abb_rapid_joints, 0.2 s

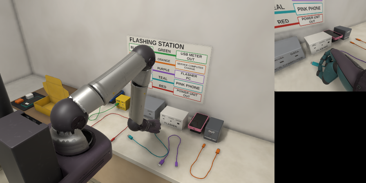R joints 12 72 9 108 5 -53 42, 582 -2 969, 48 42 -77, 68 -73 2, 0, tips 17 39 106, 19 55 108, 7 45 64, -10 42 57, -22 41 52. Torso joints 937. Base. Camera -258 -480 1723, 73 50 -47, 56 -83 -2
MoveAbsJ [11.7,71.5,9.1,108.3,4.9,-53.2,42.3], vmax, fine, tool0;
g_MoveTo 0.0;
Set_thumb [17.5,38.8,106.0];
Set_index [19.1,54.6,108.1];
Set_middle [6.5,44.6,64.1];
Set_ring [-10.0,42.1,56.9];
Set_little [-21.6,41.0,52.1];
Set_torso [936.7];
Set_base [0.0,0.0,0.0];

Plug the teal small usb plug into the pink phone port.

MoveAbsJ [13.5,71.3,8.2,107.0,13.2,-53.9,42.8], vmax, fine, tool0;
g_MoveTo 0.4;
Set_thumb [17.6,42.8,104.0];
Set_index [19.8,50.6,105.9];
Set_middle [6.5,44.7,64.2];
Set_ring [-10.5,41.6,57.3];
Set_little [-21.2,40.9,52.4];
Set_base [0.0,0.1,0.0];
